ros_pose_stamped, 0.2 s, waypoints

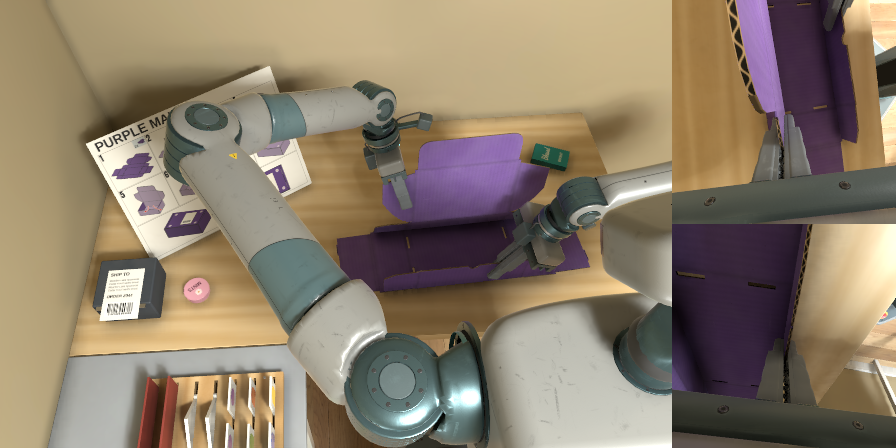R 437 -48 42, -1 42 -91, -100 -2 0, 3. L 570 129 137, -17 -28 -95, -98 0 18, 2. Base. Camera -111 297 1081, 56 -2 -83, -8 -100 -3
right_pose: {position: {x: 0.4367, y: -0.0479, z: 0.0417}, orientation: {x: -0.696, y: 0.684, z: 0.154, w: 0.152}}
right_gripper: {position: 0.0028}
left_pose: {position: {x: 0.5699, y: 0.1294, z: 0.1366}, orientation: {x: 0.707, y: -0.687, z: 0.037, w: 0.161}}
left_gripper: {position: 0.0023}
base: {forward: 0.0000, left: 0.0000, turn_left: 0.000}

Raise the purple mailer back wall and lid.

right_pose: {position: {x: 0.4385, y: -0.0485, z: 0.0401}, orientation: {x: -0.692, y: 0.689, z: 0.153, w: 0.153}}
right_gripper: {position: 0.0005}
left_pose: {position: {x: 0.6078, y: 0.1285, z: 0.1413}, orientation: {x: 0.708, y: -0.683, z: 0.020, w: 0.176}}
left_gripper: {position: 0.0004}
